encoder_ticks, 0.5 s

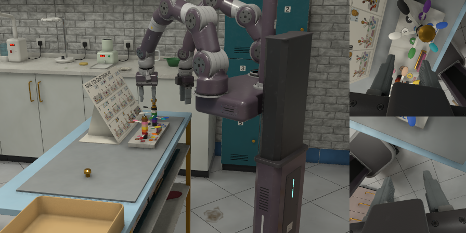R joints -17 28 27 102 0 22 -45, 409 -86 150, 0 0 -100, 88 -48 0, 51. L joints -10 19 46 77 12 32 -51, 484 89 181, 10 -13 -99, -78 -62 0, 44. Torso joints 824. Base. Camera -841 1406 698, 63 -71 -31, -75 -66 -1
1860,2364,2360,3209,2048,2304,1536,51,1933,2266,2570,2919,2182,2408,1467,44,824,0,0,2048

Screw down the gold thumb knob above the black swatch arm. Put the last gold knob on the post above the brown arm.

1799,2420,2292,3091,2045,2432,974,51,2133,2215,2624,3028,2136,2305,1664,50,824,0,0,2048
